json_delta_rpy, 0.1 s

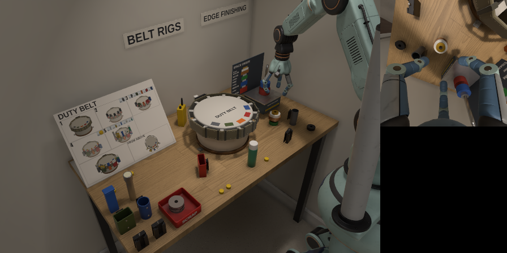R 484 -176 175, 1 0 -100, 100 4 1, 66, tips 0 -41 147, 36 21 147, -36 21 146. Camera -252 790 832, 67 -45 -59, -58 -81 -4

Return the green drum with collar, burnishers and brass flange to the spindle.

{"arm": {"position": {"x": -4.8, "y": 2.5, "z": -17.5}}}
